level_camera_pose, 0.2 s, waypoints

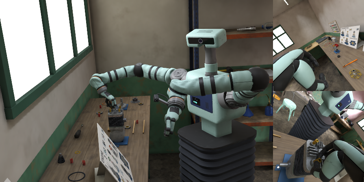R -205 666 1912, 0 100 1, 78 1 -63, 1, tips 15 29 90, 16 48 92, 6 38 53. L 70 473 1019, -31 91 -28, 0 30 96, 13, tips 14 -21 91, 14 -57 91, 6 -36 62. Base. Camera 886, -2 28 96, 100 7 0
R449666728500600501578501437001t500500500i500500500m500500500 L518618505469591472500530596013t500500500i500500500m500500500 B500500500

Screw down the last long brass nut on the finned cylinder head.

R448666729500600500478500402001t501504498i501494497m500499500 L518618505469591472500530595013t501501500
